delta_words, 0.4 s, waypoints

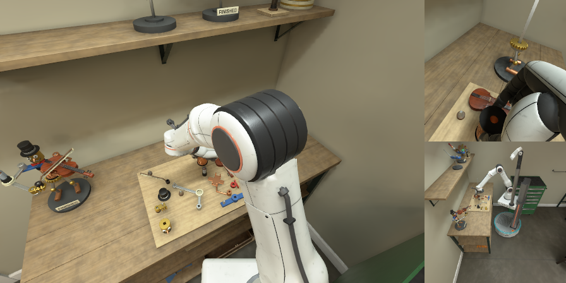R -45 684 602, -16 94 30, 88 0 47, 25, tips 22 33 176, 21 95 178, 9 63 89, -14 59 81, -31 59 73. Base. Head 0 45. Camera 803, 0 71 71, 100 0 0

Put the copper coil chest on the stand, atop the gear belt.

R right 22 up 24 away 14 tipaway 0 close 15t502524495i504476493m500500500r499502499l501500500
